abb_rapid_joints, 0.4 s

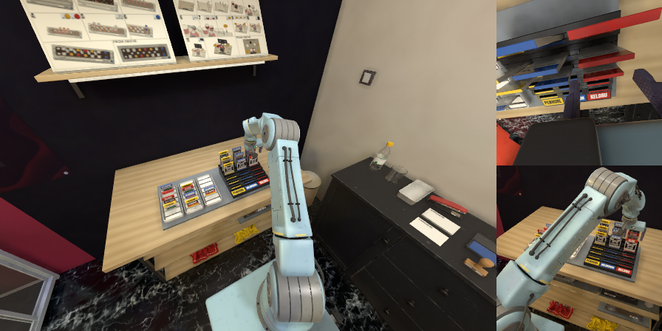R joints 27 53 17 68 -29 60 -28, 700 -210 158, 17 0 -99, 1 -100 0, 72. Torso joints 583. Base. Camera 15 146 739, 67 -35 -65, -46 -89 0
MoveAbsJ [27.4,52.7,16.6,68.2,-28.9,60.3,-27.9], vmax, fine, tool0;
g_MoveTo 72.0;
Set_torso [582.7];
Set_base [0.0,0.0,0.0];

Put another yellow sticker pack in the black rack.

MoveAbsJ [24.9,45.8,18.4,75.3,-29.9,60.3,-22.0], vmax, fine, tool0;
Set_torso [583.6];
Set_base [0.0,0.2,0.0];
